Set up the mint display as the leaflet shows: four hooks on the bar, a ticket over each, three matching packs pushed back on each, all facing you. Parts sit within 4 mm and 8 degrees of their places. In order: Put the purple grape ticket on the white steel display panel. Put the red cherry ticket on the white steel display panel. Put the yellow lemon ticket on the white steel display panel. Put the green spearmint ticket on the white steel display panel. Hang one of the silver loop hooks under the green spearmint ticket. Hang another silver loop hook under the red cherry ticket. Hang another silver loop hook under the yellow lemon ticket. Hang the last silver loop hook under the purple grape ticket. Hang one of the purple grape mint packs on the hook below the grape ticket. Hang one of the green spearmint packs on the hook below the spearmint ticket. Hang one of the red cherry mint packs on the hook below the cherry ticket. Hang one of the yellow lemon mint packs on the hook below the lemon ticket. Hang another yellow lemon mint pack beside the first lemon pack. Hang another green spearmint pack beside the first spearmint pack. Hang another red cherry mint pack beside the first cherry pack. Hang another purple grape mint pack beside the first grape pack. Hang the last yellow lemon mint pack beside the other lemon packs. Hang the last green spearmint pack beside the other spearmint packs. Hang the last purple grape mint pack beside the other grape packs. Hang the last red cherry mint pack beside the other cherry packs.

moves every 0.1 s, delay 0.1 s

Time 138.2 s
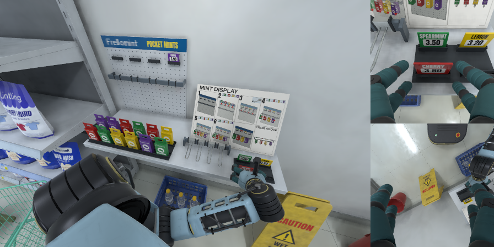C540 R586544255500600500430500571112t519434631i519566631m481566631r481434631e580499179 L561631326520564574596500473065t518540631i519459631m481460631r481540631e479623277 E545540

Lm500505500r500495500
Lt500495500i500505500m500505500r500495500
Lt500495500i500505500m500505500r500495500
Lt500499500i500502500m500501500r500499500
L499500500t500494500i500511499m500509499r500490499
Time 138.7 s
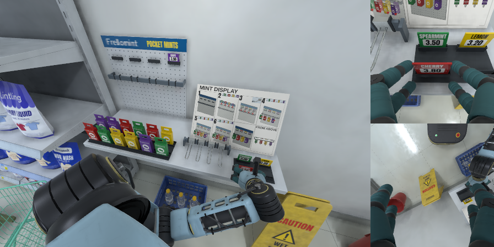C540 R586544255500600500430500571112t519434631i519566631m481566631r481434631e580499180 L561631326521564574596500473053t518534631i519465631m481467631r481533631e479623277 E545540

Lt500488498i500520496m500518496r500482496
Lt500483497i500525494m500523494r500476494
Lt500486497i500521495m500515496r500485496
L499494500t500486498i500519497m500505499r500495499
L499483500t500490499i500515498m500495503r500506502
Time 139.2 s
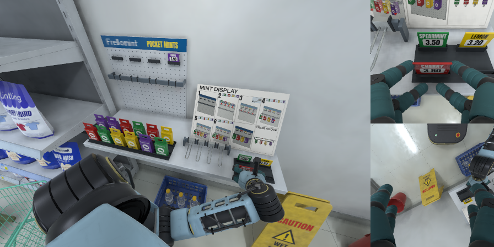C540 R586544255500600500430500571112t519434631i519566631m481566631r481434631e580499180 L561631326520564574596500473050t518533631i519466631m481487626r481513627e479623277 E545540

L496469502t500492499i500511499m500491503r500510503e510497506
L491457506t500494500i500510499m500490503r500511503e512496509
L480456516t500495500i500508499m500491502r500509502e505498513
L466463528t500496500i500507500m500493502r500507502e493501515
L455472537501499500500t500496500i500506500m500494501r500505501e481503517
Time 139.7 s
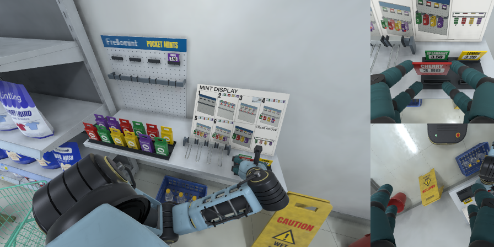C540 R586544255500600500430500571112t519434631i519566631m481566631r481434631e580499180 L556616330521564574596500473052t518533631i519465631m481475630r481525630e481622281 E545540

L449476541502499500500t500497500r500504501e474504518
L447477542i500505499m500497500r500503500e473503518
L447477542502499500500i500506499e474502518
L447477543502499500500t500495499i500508499m500501500r500499500e476500518
L448477542t500494499i500510499m500504499r500496499e478499518
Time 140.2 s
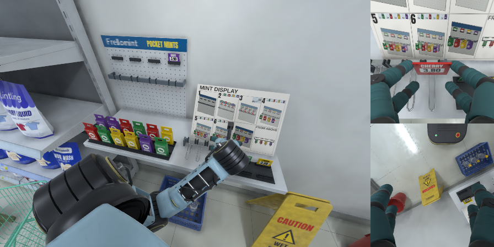C540 R586544255500600500430500571112t519434631i519566631m481566631r481434631e580499179 L535606348521563575596500473052t518534631i519465631m481471631r481529631e470623288 E545540

L448476542502499500500t500493499i500511499m500505499r500495499e480498518
L448475542e483497519
L448474541502500500500t500494499i500509499m500501500r500499500e485495520
L448473541502500500500t500495499i500508499m500498500r500502500e488494521
L449472541t500496499i500507499m500497500e489492523
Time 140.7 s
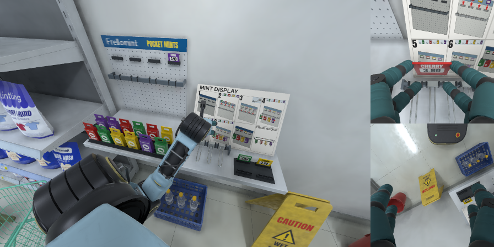C540 R586544255500600500430500571112t519434631i519566631m481566631r481434631e580499179 L514596366522562576596500473052t518533631i519465631m481475630r481525630e463621296 E545540

L449471541502499500500t500497500i500506500m500496501r500504501e491490525
L449471540502499500500e492488527
L449471540t500495499i500508499m500500501r500500501e492487528
L450470539502499500500t500494499i500510498m500503499r500497499e492484530
L450470539e491481531
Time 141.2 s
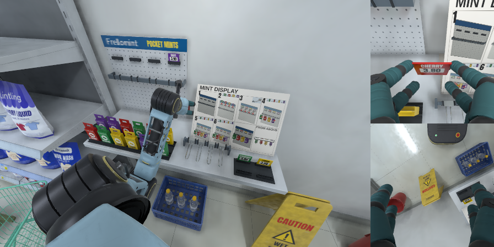C540 R586544255500600500430500571112t519434631i519566631m481566631r481434631e580499179 L493584384522560577596500473052t518533631i519465632m481473631r481528631e460616308 E545540

L450469539502499499500m500502499r500498499e490479532
L451468539i500508499
L451467539502500500500m500499500r500501500
L451466539502500500500t500495500
L451466538503500500500t500496500m500498501r500502501
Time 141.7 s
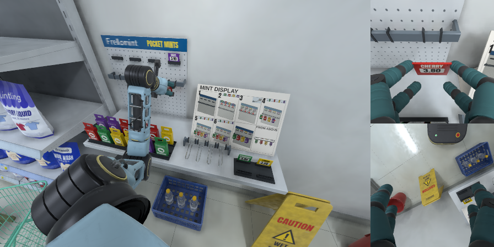C540 R586543255500600500430500571112t519434631i519566631m481566631r481434631e580499179 L473571401522559578596500473052t518533631i519465631m481474630r481526630e455606321 E545540

L452466538
L452465538i500507499
L452465538502499500500t500495499
L453464537i500508499m500501500r500499500e476456521
L453464537502499500500
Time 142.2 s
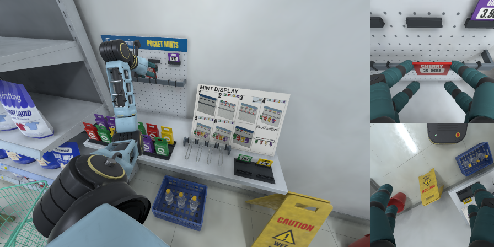C540 R586543255500600500430500571112t519434631i519566631m481566631r481434631e580499179 L453557418523558579596499472052t518533631i519465631m481473631r481528631e448589333 E545540

L454463537503499500500
L453462537
L456465534
L460469529i500507500m500499500r500501500
L469478521t500496500
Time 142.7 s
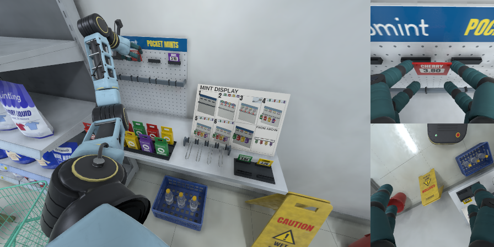C540 R586543255500600500430500571112t519434631i519566631m481566631r481434631e581499179 L435542433523556579596499472052t518533631i519465631m481473631r481527631e438565338 E545540

Li500507499
L492495504
Li500508499
Lt500495499m500501500r500499500
L500499499501499500500
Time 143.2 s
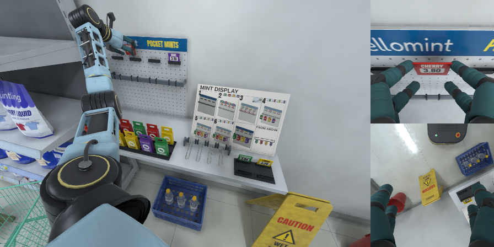C540 R586543255500600500430500571112t519434631i519566631m481566631r481434631e581499179 L430540436522556580596500473052t518534631i519465631m481472631r481528631e437559338 E545540

Li500508499
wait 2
Li500507499
Lm500499500r500501500
L501498497t500496500
L502498496
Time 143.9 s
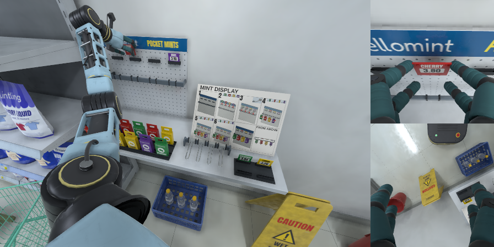C540 R586543255500600500430500571112t519434631i519566631m481566631r481434631e581499179 L430539436522555581596500474052t518533631i519465631m481473631r481527631e437560338 E545540

hold
L501499497t500495500i500508499m500501500r500499500
hold
Lt500495499
hold
L500499499t500496499i500507499m500499500r500501500
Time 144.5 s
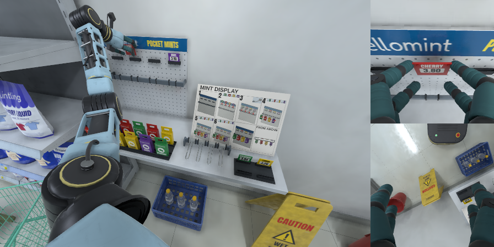C540 R586543255500600500430500571112t519434631i519566631m481566631r481434631e581499179 L430539436522555581596500474052t518533631i519465631m481473631r481527631e437560338 E545540

L502501504502501500500i500506500
L505504512503501500500m500498500r500502500
L505508513i500507499m500500499r500500499
L504511510t500495500i500509499m500501500r500499500
L502512504500500501500t500494500i500510499m500503500r500497500
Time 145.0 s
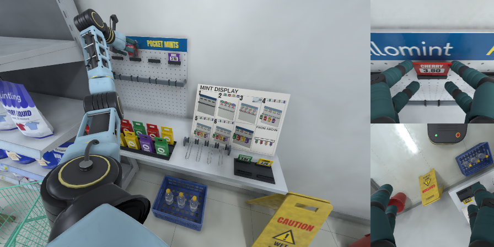C540 R586543255500600500430500571112t519434631i519566631m481566631r481434631e581499179 L432542440523553581596500473052t518533631i519465631m481473630r481528630e438560338 E545540

L501511501498500501500i500511499m500503500r500497500
L501510500495500502500i500510499m500502500
L501508501493500502500t500495499i500508499m500499500r500501500
L501505500494500502500t500496499i500507499m500497500r500503500
Li500506499
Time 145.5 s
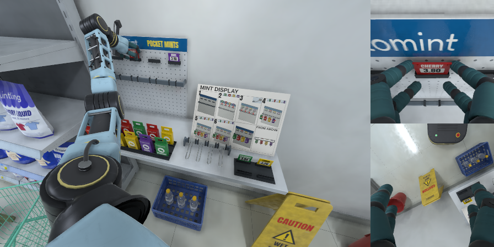C540 R586543255500600500430500571112t519434631i519566631m481566631r481434631e581499179 L432546441522559578596501473052t518533631i519465631m481474630r481526631e439558339 E545540

Li500505499m500497500r500503500
Li500507499m500499500r500501500
Lt500494500i500510499m500503500r500497500
Lt500493499i500512498m500505499r500495499
Lt500496500i500507500m500503500r500498500
Lt500499500i500501500m500498500r500502500
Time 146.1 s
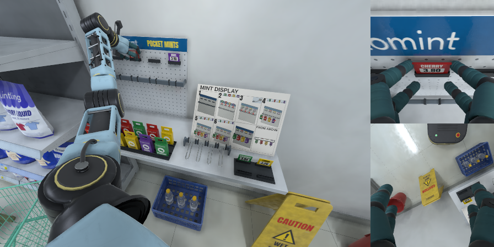C540 R586543255500600500430500571112t519434631i519566631m481566631r481434631e581499179 L432547441521560577596501473052t518533631i519465631m481475630r481525630e439557339 E545540

L500499498t500502500i500498500m500495500r500505500
Lt500504500i500496500m500493501r500507501
Lt500508500i500492500m500487501r500513501
Lt500508500i500491500m500488501
Lt500504500i500491500m500491500r500509500
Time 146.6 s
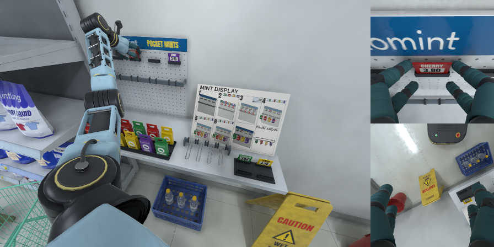C540 R586543255500600500430500571112t519434631i519566631m481566631r481434631e581499179 L432547441521560577596501473063t518539631i519460631m481466631r481534631e439558339 E545540

Li500496500
Li500502500
Li500504500m500499500
L499497494
L497494485498499500500
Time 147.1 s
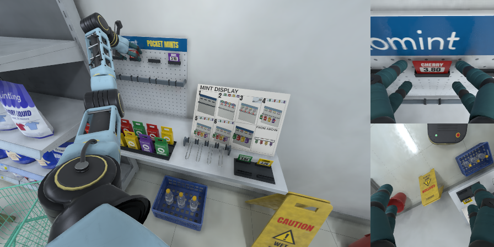C540 R586543255500600500430500571112t519434631i519566631m481566631r481434631e581499179 L432547441521560577596501473068t518542631i519457631m481460631r481541631e439558339 E545540

L496491473497499500500
L500489458496499500500
L511492451498500500500
L530499452501500499500
L548507458503501499500
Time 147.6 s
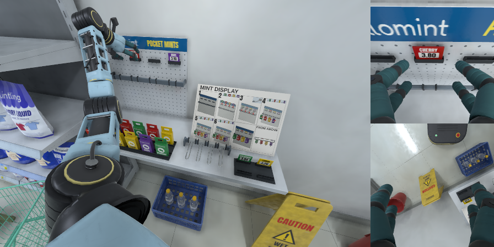C540 R586543255500600500430500571112t519434631i519566631m481566631r481434631e581499179 L433544428520562576597501474067t518541631i519458631m481459631r481541631e437569337 E545540

L558512463505501498500
L561514465505500498500
L562514464505500497500
L562515464505500498500
L562516464505501498500
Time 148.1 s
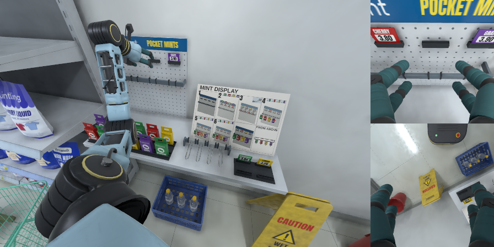C540 R586543255500600500430500571112t519434631i519566631m481566631r481434631e580499179 L457548413521555581597501474067t518542631i519458631m481459631r481541631e448588333 E545540

L562517464504501498500e521533483
L561519464504501498500e518530482
L561521464
L560522464502501499500
L560523464502501499500
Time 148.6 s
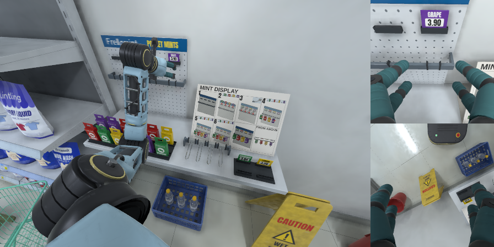C540 R586544255500600500430500571112t519434631i519566631m481566631r481434631e580499179 L482556399522549584597500474067t518542631i519458631m481459631r481541631e456601326 E545540

L559524463
L558526463501501499500e514519482
L557527463e513516483
L556528464e513514483
L555529464e516513483
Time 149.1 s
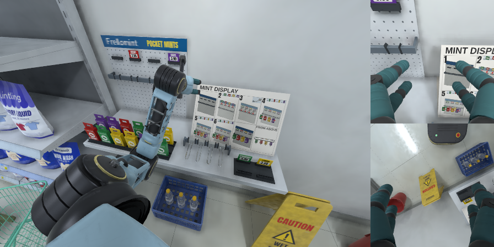C540 R586543255500600500430500571112t519434631i519566631m481566631r481434631e580499179 L506567384523547585597500474067t518541631i519458631m481459631r481541631e462608319 E545540

L555530464499501500500e518512484
L554531463e519511484
L553532463498501500500e521509484
L552533463497501500500e522508483
L551534464497501500500e523507482
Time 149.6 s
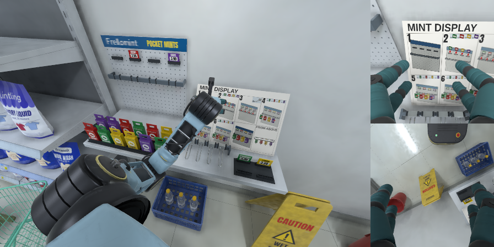C540 R586543255500600500430500571112t519434631i519566631m481566631r481434631e580499179 L529580369523548585597500474067t518541631i519458631m481459631r481541631e470613312 E545540

L551535464497501501500e524506481
L550536464496501501500e525505480
L549537464496501501500e526504479
L548538464495500501500e526503479
L548538464495500501500e526501478
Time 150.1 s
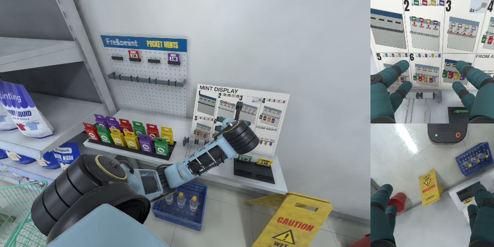C540 R586544255500600500430500571112t519434631i519566631m481566631r481434631e580499179 L551596354522553582597500474067t518541631i519458631m481459631r481541631e481615303 E545540

L547539464494501501500e527499478
L547539464494501501500e526498477
L546540464494501501500e527496477
L546540464494501501500e528494477
L544539466494501501500e527492478
